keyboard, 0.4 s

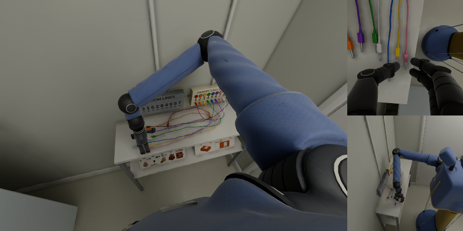R -181 734 391, 1 100 0, 30 -1 -96, 24, tips 0 -24 177, 15 23 178, -15 22 178. Base. Head -22 48. Camera 793, 0 75 67, 100 0 0

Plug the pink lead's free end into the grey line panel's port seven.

> d23 f9 w2 k11 l4
